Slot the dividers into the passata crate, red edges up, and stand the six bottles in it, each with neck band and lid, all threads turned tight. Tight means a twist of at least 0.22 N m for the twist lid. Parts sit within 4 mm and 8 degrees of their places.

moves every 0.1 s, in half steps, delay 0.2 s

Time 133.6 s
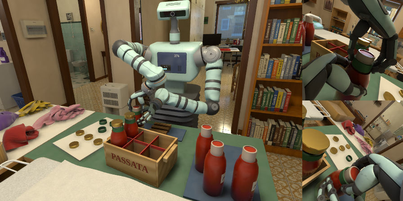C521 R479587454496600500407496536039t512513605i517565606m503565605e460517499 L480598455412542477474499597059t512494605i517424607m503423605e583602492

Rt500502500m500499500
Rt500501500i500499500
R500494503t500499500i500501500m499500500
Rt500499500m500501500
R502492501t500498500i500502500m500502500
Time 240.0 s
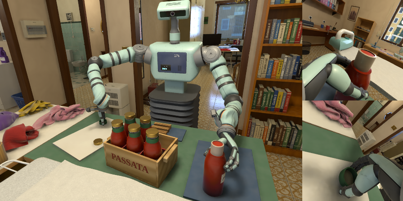C521 R422625502500600500475500597048t513508605i518568605m503569605e413542538 L549597372423542452448501585063t513499605i517423606m503423605e607589477

Rt500507500i500496500 Lt501468497i500516500m500509499
Rt502523496i500486498m500494499 Lt503457491i499526498m500515498
Rt503536489i499477494m501489497 Li499526497
R502498501t503533490i499478494 Lt503458489i499527496m501518497
Rt502527492i499480495m500489497 L502496501
Rt501517496i500486497m500492498 L502482501
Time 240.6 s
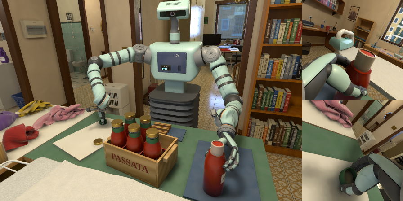C521 R422625502500600500475500597038t513514605i518565605m503565605e413542538 L549597372423542452448501585059t513495605i517425606m503423605e607589477

Rt500511498i500490498m500495499 L500468503500502500500
Rt500507499i500492499m500496499 L499460510
Rt500505500i500495500m500498500 L498454522499504502500e517490496
Rt500504500i500496500 L496448539499508502500e527492502
Rt500504500i500497500m500499500 L494446555500510500500t508459490m500518497e532496508
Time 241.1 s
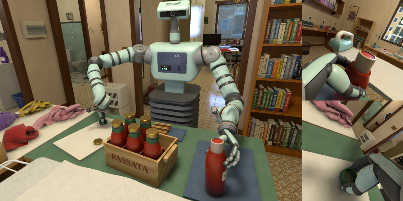C521 R423625501500600500475500597036t513515604i518563605m503563605e413542538 L549593372423543453448500586058t510495605i517426606m503423605e608588476

Rt501504500i500498500 L491440570500514500500e535496514
Rt501503500 L486434582500516500500e540494515
Rm500499500 L482434587500518500500e537492512
R500498503500498500500i500498500 L475438589500518500500e526494509
Rt500503500 L465444588499516502500e513496506
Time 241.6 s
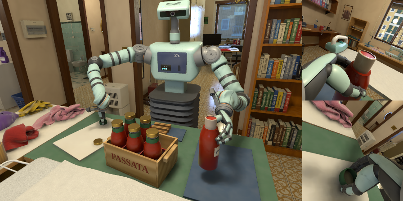C521 R423625502500600500475500597039t513512605i518564606m503564605e413542538 L547579388418543461457500590059t511496605i517426606m502424605e617587480

Rm500499500 L453452588499516502500t508458489m501517497e499502502
L440462585500514500500e480508496
Rt500503499i500498499 L431472580500512500500e462514492
L422480575500512500500e448520493
R500496503 L417488571500510500500t505460491i500525497m501516498e437522494
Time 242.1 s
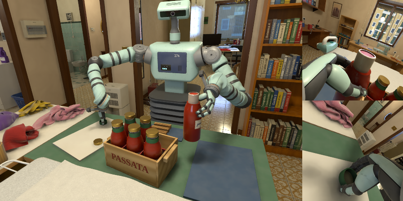C521 R423625502500600500474500597040t513511605i518564606m503564606e413542538 L536567411414543473471500596058t513495605i516426606m502424605e619588481

R500482503t500505500 L415492570499508502500e430520496
R502466501t500508499i499496499m500498499 L415492570499508502500t504461491i501524497e428520499
R511458496500498500500t501509499i499495499m500497499 L414492569502508501500t504462492m502515498e422516503
R523456485500492500500 L417494569502508501500i501523497e422512506
R540446471500482500500t500507500i500495500 L419496566500508500500t505463492e427510509
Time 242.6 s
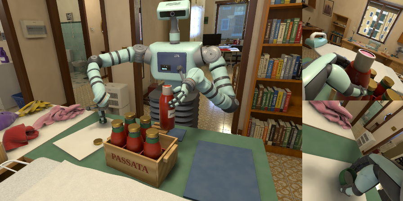C521 R422621502500600500474500597039t513512604i518564605m503564606e412540538 L512565431412542480478501598058t513496605i516425606m502424605e601594481

R557434459500474500500t500506500i500496500 L423502561500508500500e433508512
R569428448500468500500m501498500 L435518556500508500500e455508517
R574426442502466501500t500505500i500497500 L449536546e476510519
R576422443502466501500t500504500m500499500 L463560535500504500500e501514521
R576422443500466500500t500503500i500498500 L474580525t505464493i500522498e519516521
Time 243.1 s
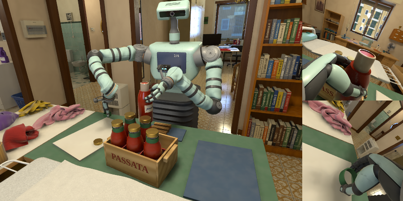C521 R434606492500600500456500590038t513512605i518564605m503563605e417530529 L490568448411543486485501599059t512496605i517426606m503424605e582597485

R576424443500466500500 L487586515e529514519
R576424443500466500500 L498580509502502501500e531512516
R576422443498466499500t500503500 L503566503e527508512
R575424445498466499500m500499500 L504548501e519506508
R573424444500466500500 L505528504e512502505
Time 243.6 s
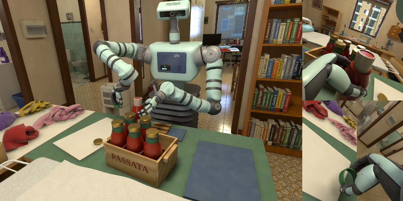C521 R455585475499600500429499570039t513512605i518564606m503564606e433516514 L482589454410542488487500599059t512496605i517426606m503424605e586601491

R572426445500466500500t500503500i500499500 L503516503
R567440451498468499500 L503504503
R559462458497474500500 Lt506463493i500523498
R543496468497480500500
R528524479498486499500
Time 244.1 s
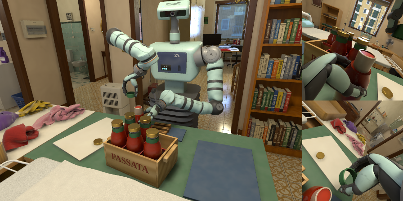C521 R474566459500600501410500544040t513511605i518564606m503564606e454502506 L483598454410542488487500599059t512496605i517425606m503424605e589602493

R513538490 Lt506460491i499525497m500516498
R503536500500498500500 Lt506458489i499526496m500517497
R499520504e495524493
R499504504
hold
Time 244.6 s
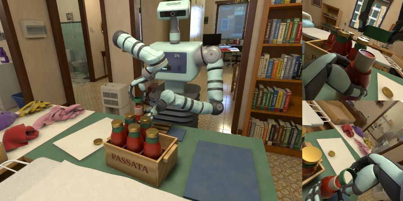C521 R481572454500600501406500534040t513511605i518564606m503564606e461506501 L483598454410542489487500599059t513496605i517426606m502424605e589602493

Lt505458490
R500500503 Lt505460491i501525497m501516498
R502512501 Lt504461491i501524497
R502524501 Lt504462492m501515498
R500524503 Lt504463492i500523498
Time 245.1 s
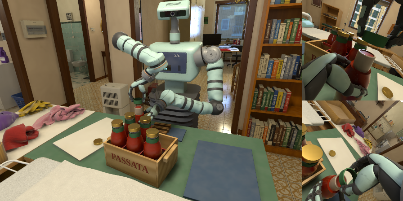C521 R481573454500600500406500534040t513511605i518564606m503564606e460508501 L483598454410542489487500599058t513496605i516426606m502424605e589602493

R502518504 Li500522498m501514498
R502512504 Lt504464493
R500510503
R500506503 Lt503463493i500523498m501515498
hold
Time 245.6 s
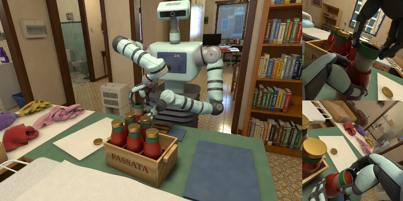C521 R482580454500600500406500534040t513511605i518564606m503564606e460512500 L483598454410542489487500599059t513496605i517425606m502424605e589602493

hold
Lt504460491i500525497m501516498
R500498503t500502499 Lt504458489i500526496
R500512503
R500526503
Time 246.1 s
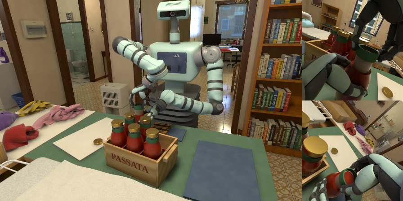C521 R482581454500600500406500534040t513511605i518564606m503564606e460513500 L483598454410542489487500599059t513496605i517426606m502424605e589602493

R500526503t500504500i500498500
R500522503t500505500i500497499
Lt503459490
R502500504 Lt503460491i500525497
hold
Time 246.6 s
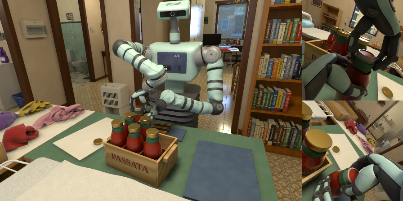C521 R481587454500600500406500534040t513512605i518564606m503564606e460517499 L483598454410542489487500599058t513496605i517426606m502424605e589602493

Rt500505500i500497500m501498499 Lt503462492i500523498m502515498
Rt500504500m500498499 Lt503463493
Rt500501500i500499500m500499500
R500494503t500499500i500501500m500501501 Lt503463492
Rt500498500 Lt504461491i500524497
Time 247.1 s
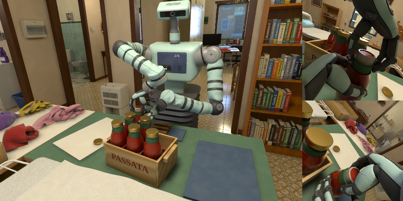C521 R482587454500600500406500534039t513512605i518564605m504564605e460517499 L483598454410542489487500599059t512496605i517425606m503424605e589602493

R502492501t500498500i500502500m500502500
R502476501t500497500i500503500m500503500 Lt504458490i500526496m500517497
R500458503t500494500i500506500m500507499
R495442503499498502500t500496500i500506500m500507499
R487434503499494502500m500505499 Lm501517497
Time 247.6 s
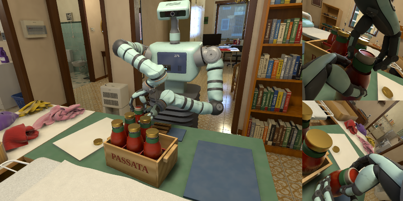C521 R482585453500600500406500534044t513510605i518567605m503567606e461516499 L483598454410542489487500599059t512496605i517426606m503424605e589602493

R469452500500486500500m500502500
R444480498500476500500e452490520
R421508494500466500500
R403530492500460500500
R397540492500456500500
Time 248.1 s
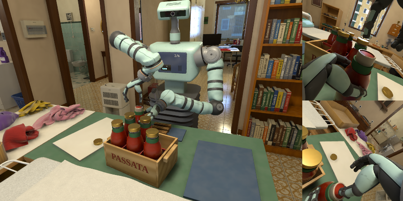C521 R475573453500600500403500523054t513506605i518572605m503573605e455507503 L483598454410542489487500599058t512496605i517426606m503424605e589602493

R397542492500454500500
R399542494497454500500
R401548493497456500500 Lt505459491i500525497
R411564494500462500500
R426582495500468500500 Lt506460491i499524497m501516497
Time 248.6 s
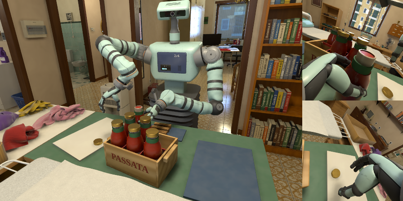C521 R446585450500600500402500481054t513506605i518572605m503573606e434512514 L483598454410543489487500599058t512496605i517426606m503424605e589602493

R451592496497478500500
R476592498497488500500e492572501
R492574501 Lt506458489i500526496m501517497
R502550501
R503522503
